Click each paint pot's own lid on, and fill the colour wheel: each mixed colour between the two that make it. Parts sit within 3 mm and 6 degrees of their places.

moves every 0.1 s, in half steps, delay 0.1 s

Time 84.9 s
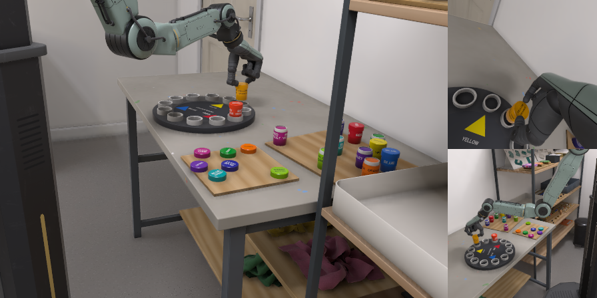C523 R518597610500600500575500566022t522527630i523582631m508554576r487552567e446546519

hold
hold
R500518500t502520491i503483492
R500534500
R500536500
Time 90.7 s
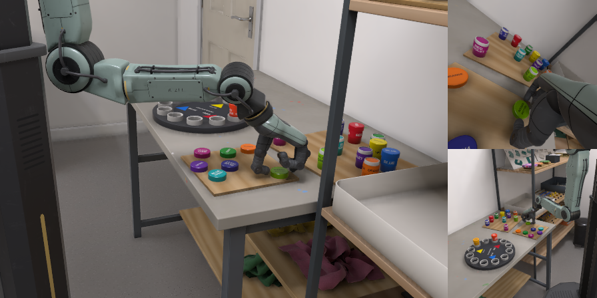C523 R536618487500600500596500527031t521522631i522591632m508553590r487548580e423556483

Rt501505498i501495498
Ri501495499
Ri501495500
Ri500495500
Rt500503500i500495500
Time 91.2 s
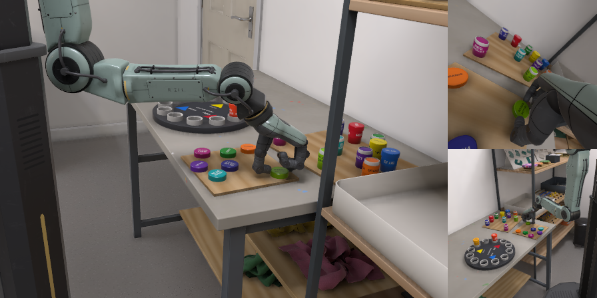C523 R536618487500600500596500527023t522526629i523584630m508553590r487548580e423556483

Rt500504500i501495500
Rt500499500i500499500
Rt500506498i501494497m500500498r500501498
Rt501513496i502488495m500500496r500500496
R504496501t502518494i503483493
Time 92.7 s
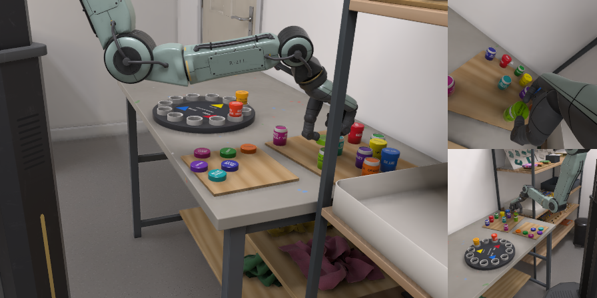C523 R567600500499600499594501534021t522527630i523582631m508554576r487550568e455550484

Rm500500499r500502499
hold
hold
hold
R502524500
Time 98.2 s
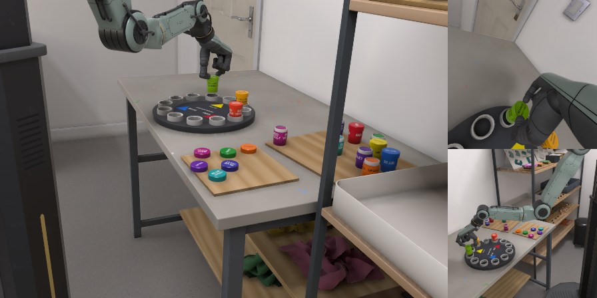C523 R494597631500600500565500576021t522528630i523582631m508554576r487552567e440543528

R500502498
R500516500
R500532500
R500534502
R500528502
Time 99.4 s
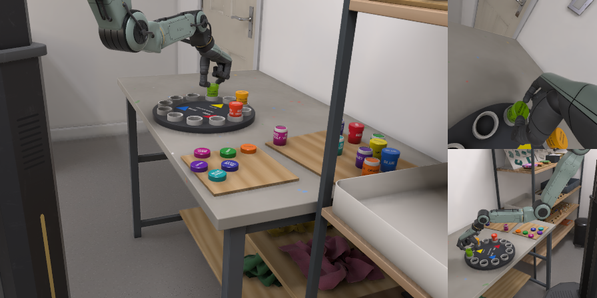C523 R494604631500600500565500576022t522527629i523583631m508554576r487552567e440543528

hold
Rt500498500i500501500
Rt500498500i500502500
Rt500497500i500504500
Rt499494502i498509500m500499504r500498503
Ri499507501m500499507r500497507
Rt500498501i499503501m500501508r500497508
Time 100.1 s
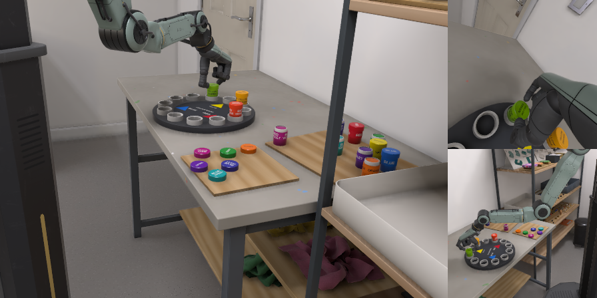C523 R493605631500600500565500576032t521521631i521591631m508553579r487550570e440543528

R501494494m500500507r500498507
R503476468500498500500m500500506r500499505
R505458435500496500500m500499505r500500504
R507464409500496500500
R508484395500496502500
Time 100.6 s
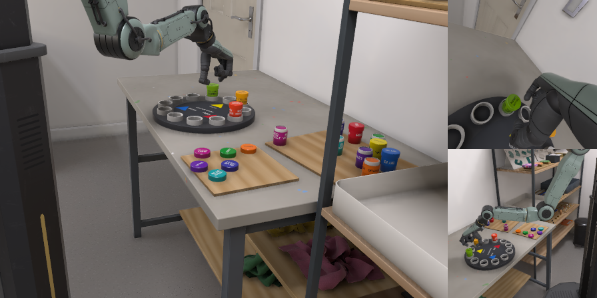C523 R495597616501600501563499578031t522521631i521591632m508552589r487548579e437549517

R512498390500496502500
R512502390
R510504389498496500500
R510504389
R510506389498496501500
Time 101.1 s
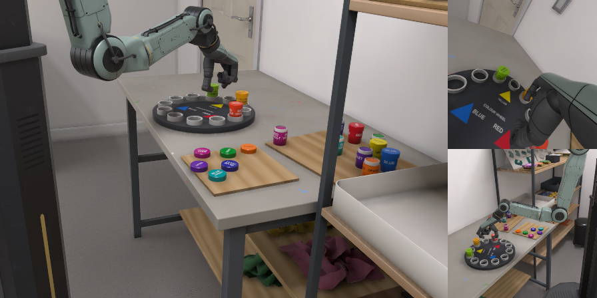C523 R498598585501600501560499580031t522521631i521591632m508552589r487548580e429555496

R512510390
R512512390498496500500
R512514390498496500500
R509518391
R509520391500498502500
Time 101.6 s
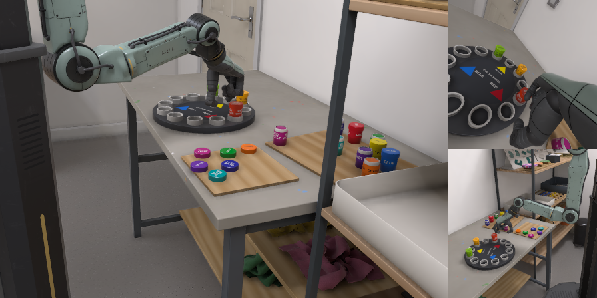C523 R502601558500600501558499582031t522521631i521591632m508552589r487548580e417556483

R511522392498496501500
R511526392498496500500
R511528394498496500500
R511530394
R510534398498496500500
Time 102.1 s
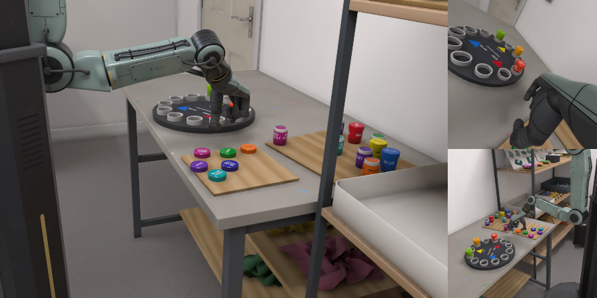C523 R505608529500600501555499584031t522521631i521591632m508552589r487548580e409556481

R508540403
R506528438
hold
R500502498
hold
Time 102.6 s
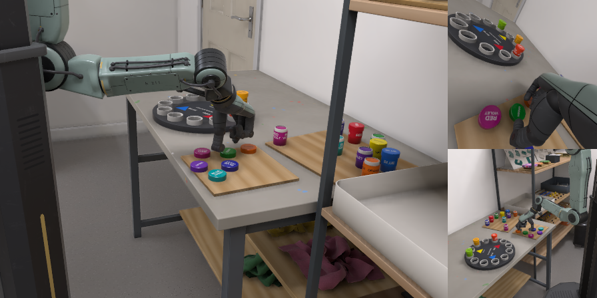C523 R506613515500600501553499585031t522521631i521591632m508552589r487548580e409556483

R500502500
R502516500
R502530500
R500522500
R500508500
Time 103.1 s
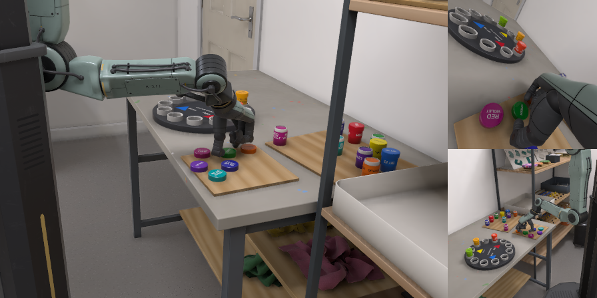C523 R507618515500600500553500585031t522521631i521591632m508552589r487548580e409556483

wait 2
Rt500501498i500499498
Rt501505498i501495499
Ri501495499
hold
Ri501495500
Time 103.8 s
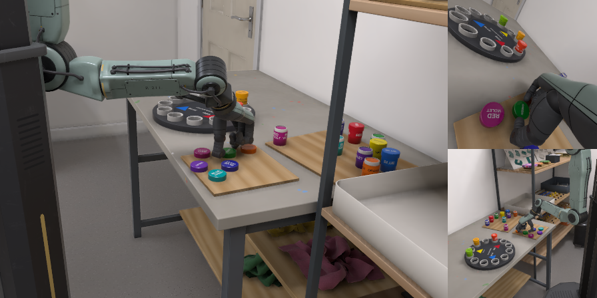C523 R507618515500600500553500585025t522526629i522586631m508552589r487548580e409556483

Rt500501500i501495500
Rt500502500i501495500
Rt500503500i500498500
Rt500506498i500495498m500500499r500500499
Rt501512496i502488495m500500496r500500496
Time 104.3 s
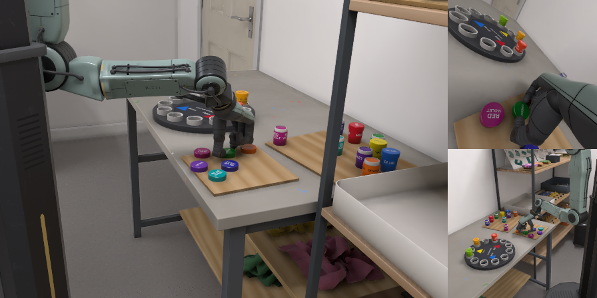C523 R507618515500600500553500585021t522527629i523582631m508552589r487548579e409556483

R500500500t502518494i503482492
R500488500m500500496r500500496
R504474501t501519493i503481491m500500496r500500497
R536460504498508501500m500500496r500500497
R574450507500518502500m500500496r500501497
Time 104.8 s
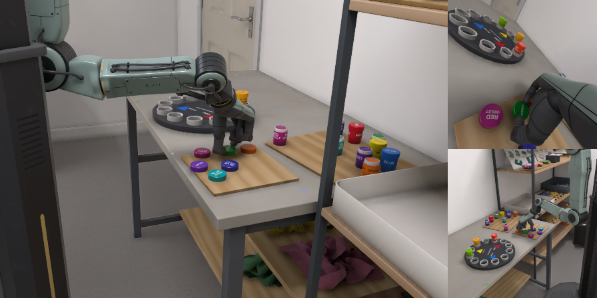C523 R508614515500600500554500584021t522527630i523582631m508553583r487549574e411556483

R596450510500522500500
R600454511500522500500m500500496r500501497
R600458513500524500500
R600458513500524498500m500501497r500501497
R600460511500522498500
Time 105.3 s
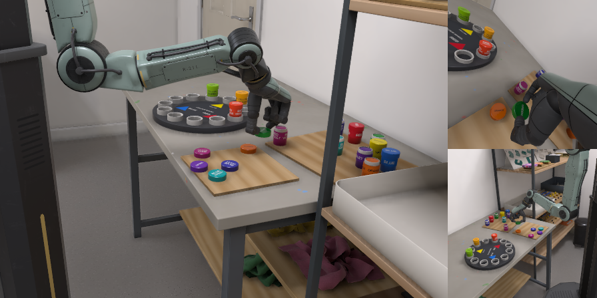C523 R534601519499600500571501571021t522527630i523582631m508553577r487550570e434555485

R601460509500522498500
R600462511500524498500m500501499r500501499
R602462512499524498500
R602462512499522498500
R602464514500522498500
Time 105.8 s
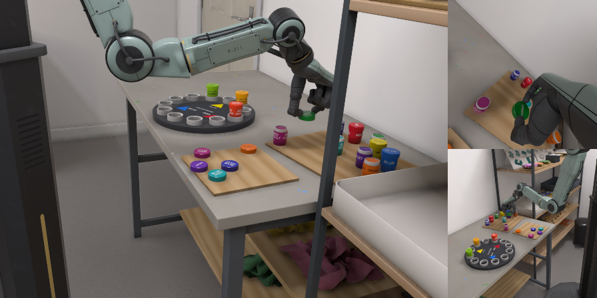C523 R565589523499600500586501552022t522527630i523582631m508554576r487551567e459548490

R600466511500524498500
R602466510499524498500
R602466512499522498500
R602468514500522498500
R588478510500520498500
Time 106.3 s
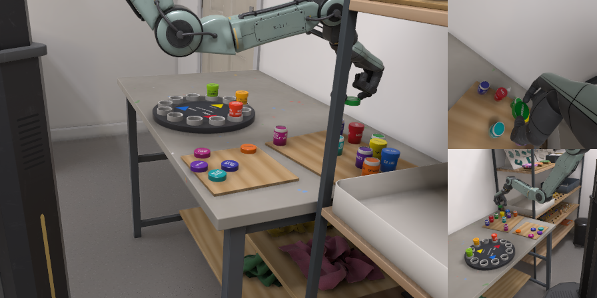C523 R594580527499600500595501531022t522527630i523582631m508554576r487551567e483532496

R576486508499518498500
R567490505499516498500
R540492503
R512498501
R498504500500500498500
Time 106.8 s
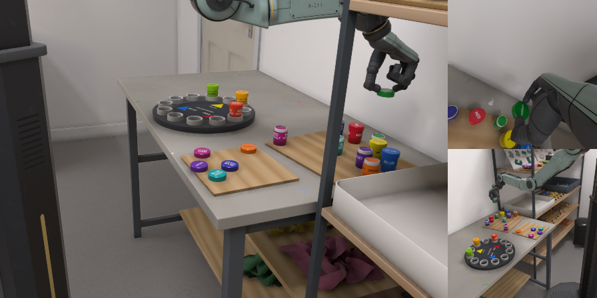C523 R608577528499600500598501521022t522527630i523582631m508554576r487551567e496519499

hold
hold
hold
hold
hold
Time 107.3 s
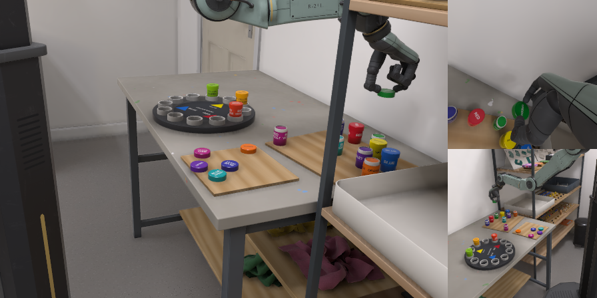C523 R608578528500600500598500521022t522527630i523582631m508554576r487551567e495519499

hold
R498504500
R500516500e500516500
R500532500e500532500
R500544500e500542500
R500550502e500542500
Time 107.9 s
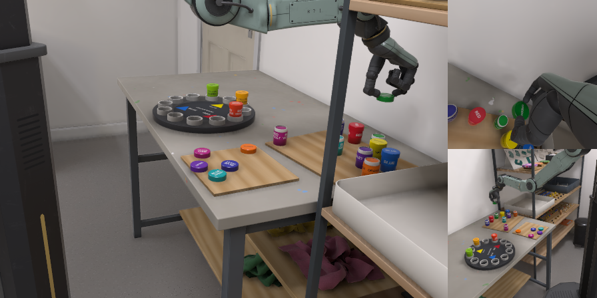C523 R608583528500600500598500521022t522527630i523582631m508554576r487551567e495525499

R500548502e500542500
R500544500e500542500
R500540500e500542500
R500540500e500542500
R500536500e498542500
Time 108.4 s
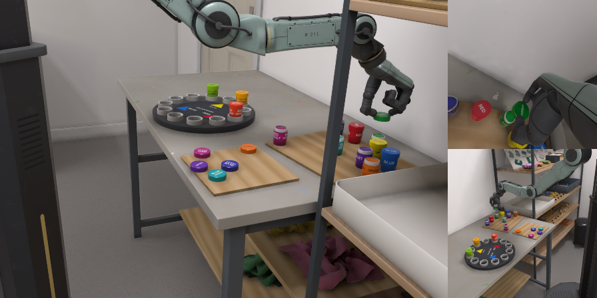C523 R608597528500600500598500521022t522527630i523582631m508554576r487551567e495537499

R500522500e498538500
R500506500t502520491i503482492
hold
hold
hold
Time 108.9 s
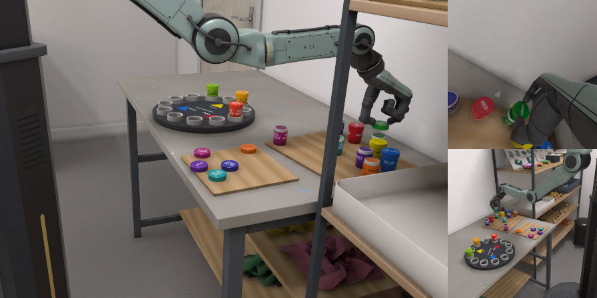C523 R608600528500600500598500521022t522528630i523582631m508554576r487551567e495542499

hold
R498524500
R498542501
R500538502
R502526500
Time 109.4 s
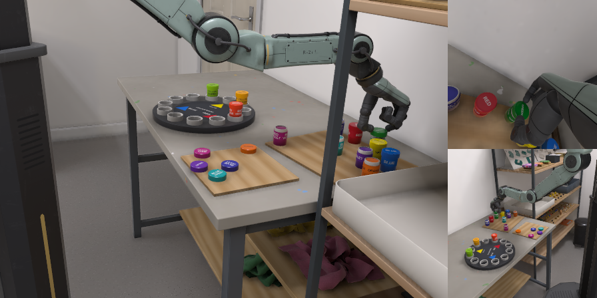C523 R608607528499600500598501521022t522528630i523582631m508554576r487551567e495541500

R498528500
R494534499
R492546498
R492554498t502518494i504480492
R492552500
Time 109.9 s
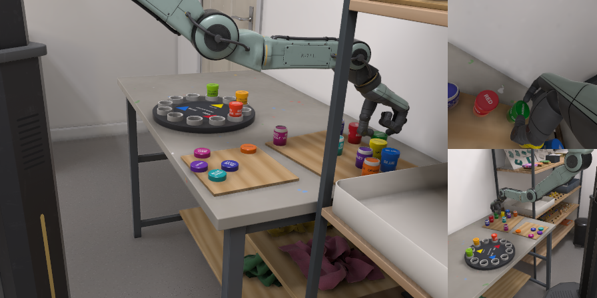C523 R608608528502600501598498521022t523528628i523584629m508554576r487551567e496540500

R492544500
R494508501
R496474501
R500470502
R500478500
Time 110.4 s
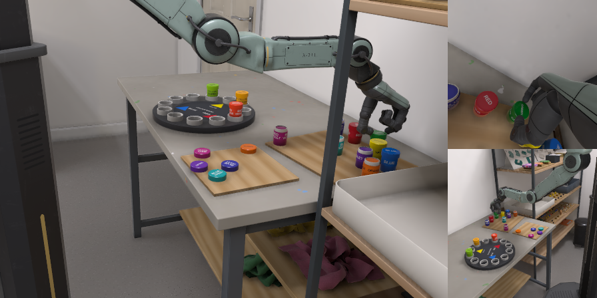C523 R608605529500600500598500521022t523527630i524582631m508554576r487551567e495542500

R496492499
hold
hold
hold
hold
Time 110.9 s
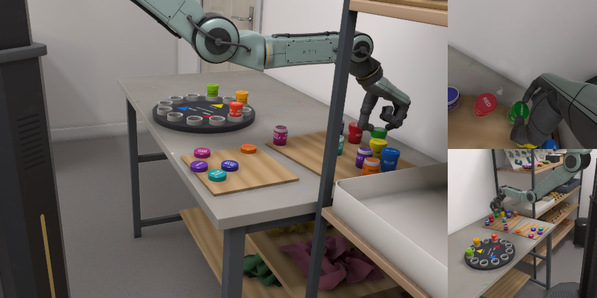C523 R608604528500600500598500521022t523527630i524582631m508554576r487551567e495542500

hold
hold
hold
R487466511500496500500
R470432524500492500500
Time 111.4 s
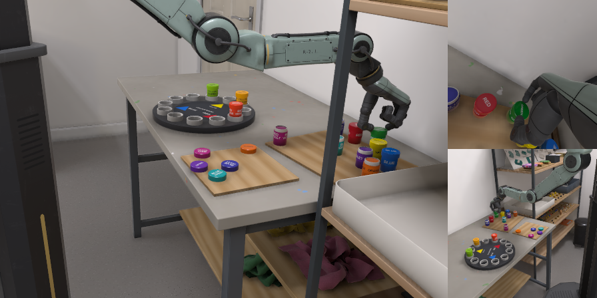C523 R607602529500600500597500522022t523527630i524582631m508554576r487551567e494543500

R452426536500490500500
R437438551500490500500
R426450561500490500500
R419464565500488502500
R416474569500488502500
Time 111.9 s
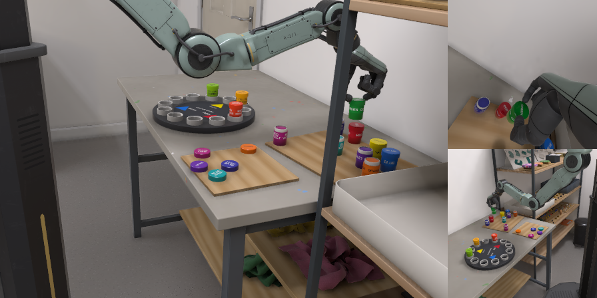C523 R587585545501600500595499533022t523527630i524582631m508554576r487551567e482553504

R414480570500488502500
R414486570500488502500
R414490570500488502500
R414494570500488502500
R414496570501488502500
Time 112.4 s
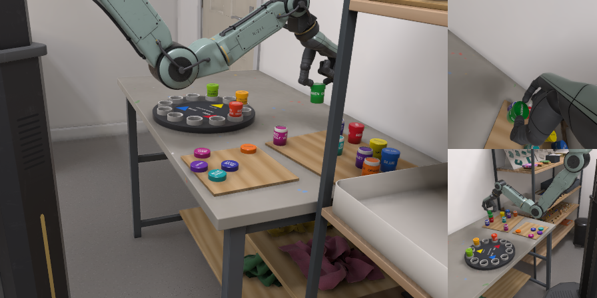C523 R565582562501600500591499542022t523527630i524582631m508554576r487551567e469561509

R412496570501488502500
R412496570500488502500
R414498570500488502500
R416498570500488502500
R414498568500488502500
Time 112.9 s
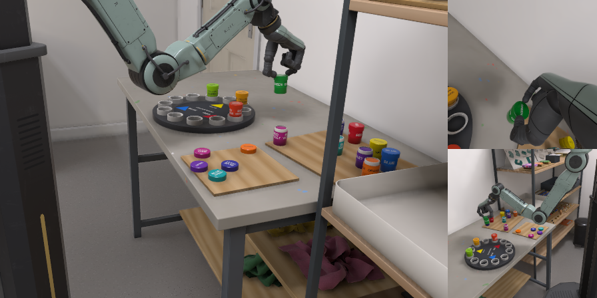C523 R540581580501600500586500552022t523527630i524582631m508554576r487551567e458565514

R414498568500488502500
R414500568501488502500
R416500570502488500500
R416500569500488500500
R416500569500488502500
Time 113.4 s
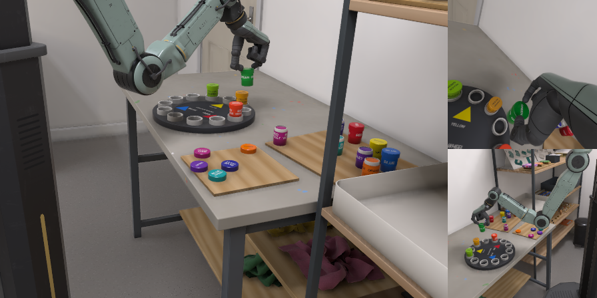C523 R514581601501600500579500562022t523527630i524582631m508554576r487551567e448567520

R416502569501488502500
R414502568501488502500
R414504568500488500500
R416506569500488500500
R416516569502490500500
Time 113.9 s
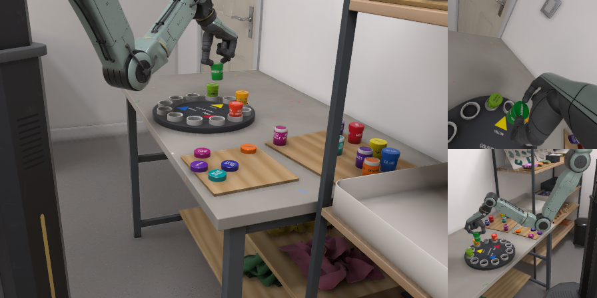C523 R492582618500600499572500570022t523527630i524582631m508554576r487551567e440566526

R418526567502490500500
R432550554500488502500
R454576536500488502500
R475568519502492500500
R493532504
